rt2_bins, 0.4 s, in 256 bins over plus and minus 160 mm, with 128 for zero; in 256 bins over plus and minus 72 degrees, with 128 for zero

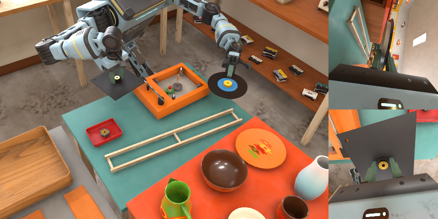R 403 -430 138, 1 0 -100, -7 -100 0, 35. L 764 -73 132, 43 -90 -1, 1 0 100, 13. Camera 1231 -1097 1030, -44 54 -72, 75 66 3

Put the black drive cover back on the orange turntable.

0 166 184 148 128 128 169 255 128 128 128 128 128 128 255
